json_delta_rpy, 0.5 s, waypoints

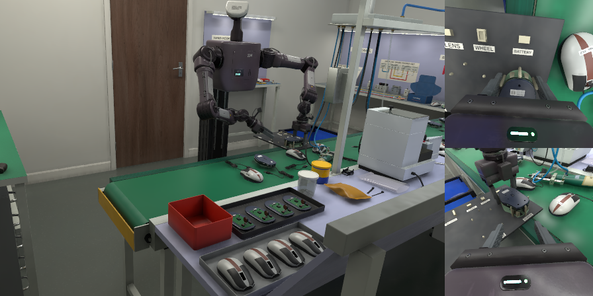R 254 154 72, 55 67 -50, 78 -63 0, 67. L 332 324 27, 0 0 -100, 100 -3 0, 71. Base. Camera 1664 -1310 642, -75 58 -32, 60 80 6

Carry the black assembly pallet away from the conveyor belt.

{"right": {"position": {"x": 27.1, "y": 33.7, "z": -24.8}, "rotation": {"roll": 0.0, "pitch": 0.1, "yaw": 0.0}}, "left": {"position": {"x": -0.9, "y": -0.1, "z": 1.0}, "rotation": {"roll": -0.3, "pitch": 1.4, "yaw": -0.1}, "grip": 0.55}}
